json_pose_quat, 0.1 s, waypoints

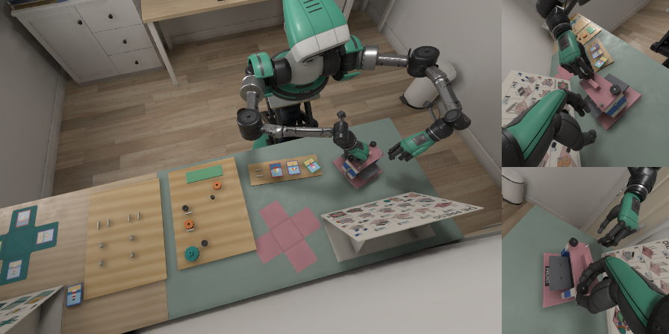R 521 76 121, 0 0 -100, 30 95 0, 21, tips 15 28 125, 24 65 126, 6 65 125, -10 40 66, -21 39 60. L 564 246 148, 0 1 -100, -11 99 1, 34, tips 16 -22 124, 24 -71 125, 6 -72 125, -10 -41 67, -21 -39 60. Base. Camera 886 -415 1021, -43 7 -90, 24 97 -4
{"right": {"position": [0.521, 0.076, 0.121], "rotation": [0.002, 0.154, 0.988, -0.001], "gripper": 0.021, "thumb": [0.015, 0.028, 0.125], "index": [0.024, 0.065, 0.126], "middle": [0.006, 0.065, 0.125], "ring": [-0.010, 0.040, 0.066], "little": [-0.021, 0.039, 0.060]}, "left": {"position": [0.564, 0.246, 0.148], "rotation": [0.000, 0.053, -0.999, -0.005], "gripper": 0.034, "thumb": [0.016, -0.022, 0.124], "index": [0.024, -0.071, 0.125], "middle": [0.006, -0.072, 0.125], "ring": [-0.010, -0.041, 0.067], "little": [-0.021, -0.039, 0.060]}, "base": [0.000, 0.000, 0.000]}

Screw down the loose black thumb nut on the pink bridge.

{"right": {"position": [0.520, 0.076, 0.121], "rotation": [0.000, 0.272, 0.962, -0.003], "gripper": 0.003, "thumb": [0.017, 0.048, 0.119], "index": [0.023, 0.055, 0.123], "middle": [0.006, 0.057, 0.122], "ring": [-0.010, 0.040, 0.063], "little": [-0.020, 0.039, 0.057]}, "left": {"position": [0.564, 0.245, 0.147], "rotation": [-0.002, 0.053, -0.999, -0.002], "thumb": [0.017, -0.021, 0.124], "ring": [-0.010, -0.041, 0.066]}}
